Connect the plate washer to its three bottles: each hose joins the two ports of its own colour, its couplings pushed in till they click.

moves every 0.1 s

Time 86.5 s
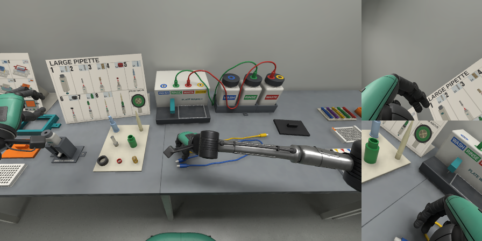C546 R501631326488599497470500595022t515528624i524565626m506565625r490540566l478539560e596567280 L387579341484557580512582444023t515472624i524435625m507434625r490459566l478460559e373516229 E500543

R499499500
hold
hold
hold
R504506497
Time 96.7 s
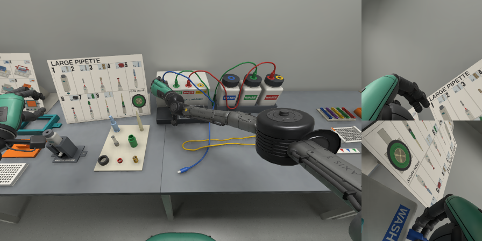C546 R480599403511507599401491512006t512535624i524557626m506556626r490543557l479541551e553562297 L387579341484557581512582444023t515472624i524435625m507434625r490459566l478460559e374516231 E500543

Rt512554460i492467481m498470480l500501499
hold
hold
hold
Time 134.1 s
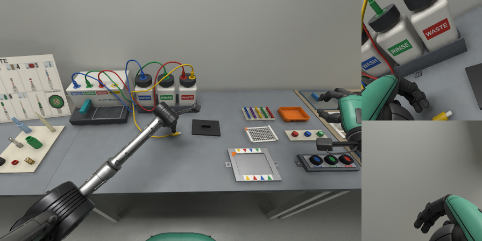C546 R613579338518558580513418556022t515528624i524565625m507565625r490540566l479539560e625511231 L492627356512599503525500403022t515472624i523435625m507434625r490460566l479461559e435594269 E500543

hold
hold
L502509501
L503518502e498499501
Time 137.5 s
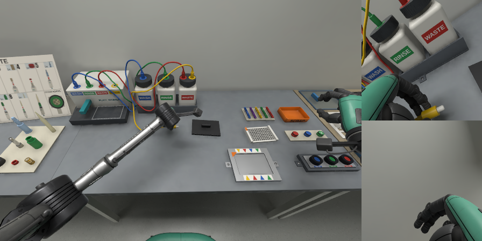C546 R613579338518557580513418556022t515528624i524565625m507565625r490540566l479539560e625511231 L489624358497600509516509402008t515464624i524441625m506442624r490459556l478458551e431592272 E500543

L472469510507511518500
L468475511507512519500r500498499e474485508
L468476511507512519500e473484506
L467476511507512519500e473484504
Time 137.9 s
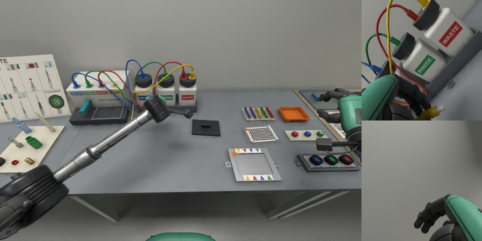C546 R613579338518558580513418556022t515528624i524565625m507565625r490540566l479539560e625511231 L475613363473594522494521402008t515464624i524441625m506442624r490457555l478458550e421586275 E500543

L467476510507512519500e473484501
L467477510507511519500e473484500
L467477511507511519500
L467477511507512519500
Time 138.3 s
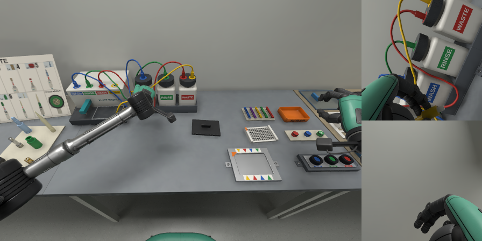C546 R613579338518558580513418556022t515528624i524565625m507565625r490540566l479539560e625511231 L460602369454580537471526408008t515464624i524441625m506442624r490457555l478458550e410579275 E500543

L467477510507512519500
L466477510507512519500
L466477511507511519500
L466478512507511519500
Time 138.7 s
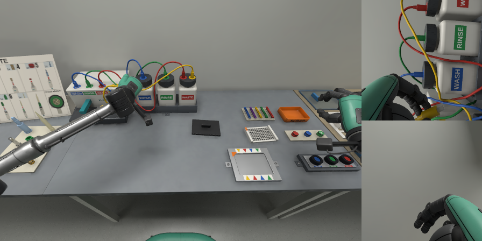C546 R613578338518557580512418556022t515528624i524565625m507565625r490540566l479539560e625511231 L446592374442561554449524417008t515464624i524441625m506442624r490457555l478458550e398571272 E500543

L467479513507512519500
L468481518507512518500
L468483523507512518500
L470484530507512519500
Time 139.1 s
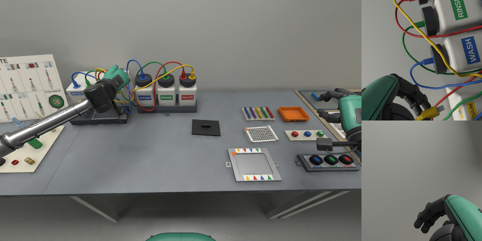C546 R613578338518557580513418556022t515528624i524565625m507565625r490540566l479539560e625511231 L432583383439538569430516430008t515464624i524441625m506442624r490457555l478458550e390564268 E500543

L472487536507512519500e496486504
L475489539507511517500
L478492538506510515500
L485495530505508512500
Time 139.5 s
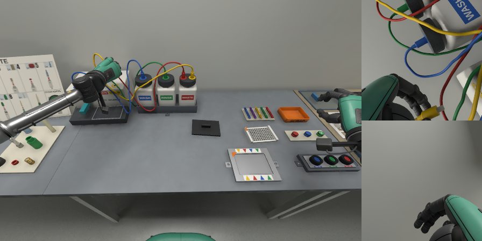C546 R613579338518558580513418556022t515528624i524565625m507565625r490540566l479539560e625511231 L422579399444517581418503443008t515464624i524441625m506442624r490457555l478458550e391560271 E500543

L490496521503505508500
L495498511
L498499503501501501500
hold
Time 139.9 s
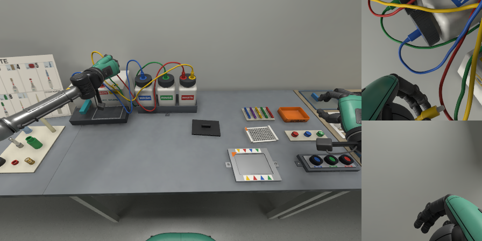C546 R613579338518558580513418556022t515528624i524565625m507565625r490540566l479539560e625511231 L420578403446512583416500446008t515464624i524441625m506442624r490457555l478458550e392560274 E500543

hold
hold
L501509501502500498500
L502518502503500496500
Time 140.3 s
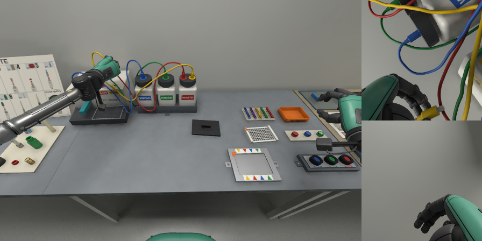C546 R613579338518557580513418556022t515528624i524565625m507565625r490540566l479539560e625511231 L421580404446512584416503446008t515464624i524441625m506442624r490457555l478458550e393562273 E500543

L503528501504500495500
L502531501505500495500
L501529500503500496500
L500520499
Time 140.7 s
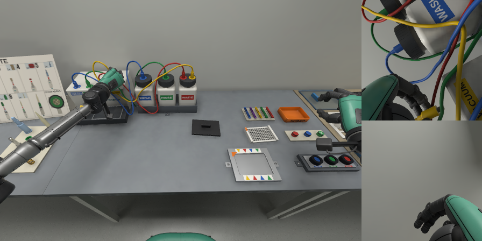C546 R613579338518558580513418556022t515528624i524565625m507565625r490540566l479539560e625511231 L421591404447511584417511446008t515464624i524441625m506442624r490457555l478458550e400575271 E500543

L500509499
hold
L500500500
hold
L500501500
L500504500
